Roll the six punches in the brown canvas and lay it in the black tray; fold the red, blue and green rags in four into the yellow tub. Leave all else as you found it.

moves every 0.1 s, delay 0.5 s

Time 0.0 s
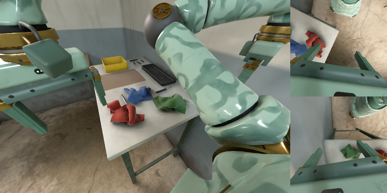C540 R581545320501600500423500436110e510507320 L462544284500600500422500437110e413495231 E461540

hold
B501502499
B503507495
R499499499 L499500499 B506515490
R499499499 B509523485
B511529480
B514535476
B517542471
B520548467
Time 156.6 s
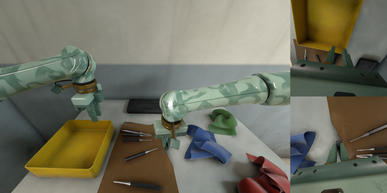C532 R522599309500600500401500489012e589522290 L451572322500600500503500600021e392531282 E500532

L515501509500514500500
L516501509501514500497
L516501509501514500500
R501499499500501500500 L516501509500515500500
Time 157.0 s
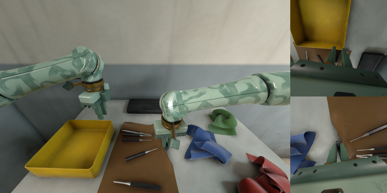C532 R522599309500600500401500489012e589522290 L456572325500600500520500598018e397533286 E500532

L515501510500514500500
L516501510500514500496
L516501509500514500500
L516501509501514500500
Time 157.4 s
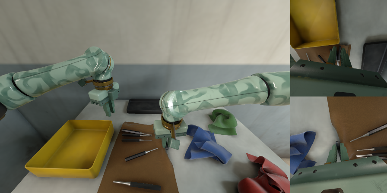C532 R522599309500600500401500489012e589522290 L463573330500600500540501591015e405535291 E500532

L517503508501514499500
L518504507500514499500e519513506
L521507505500514498500
L525511503499514497503
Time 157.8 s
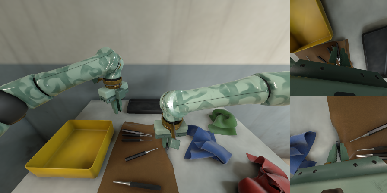C532 R522599309500600500401500490012e589522290 L470574334499600499559501581011e413537295 E500532

L527512501499514496500
L528513500499514495496
L528514499499513495500
L529515499499513495497
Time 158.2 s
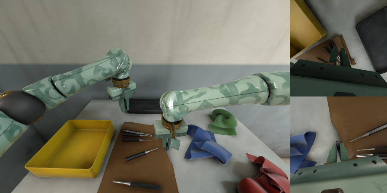C532 R522599309500600500401500490012e589522290 L477575338500600499575501566011e421540297 E500532

L529515499499513496500
L528514499499513496500
L525512499499512496500
L522511499499510496500
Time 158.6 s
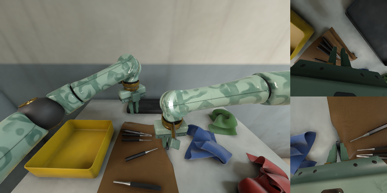C532 R522598309500600500401500490012e589522290 L489580339505600496587497549010e431547299 E500532

L516508499499508497500
L511505499500505498500
L505502500
hold
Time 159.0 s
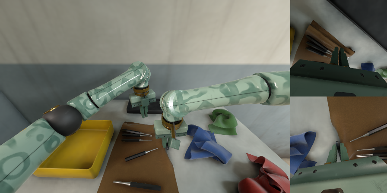C532 R522598309500600500401500490012e589522290 L501586339510599492595493531005e442553299 E500532

L500499499500500500500
L500499499
hold
hold
